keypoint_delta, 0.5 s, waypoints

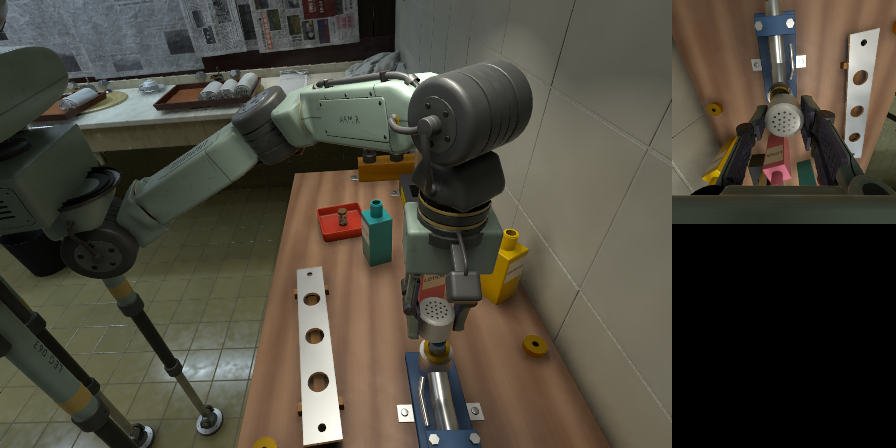R 92 351 273, -1 100 0, -100 -1 8, 41. Camera 482, -5 60 80, 100 8 0

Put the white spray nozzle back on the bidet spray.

R504508495493499501513500498
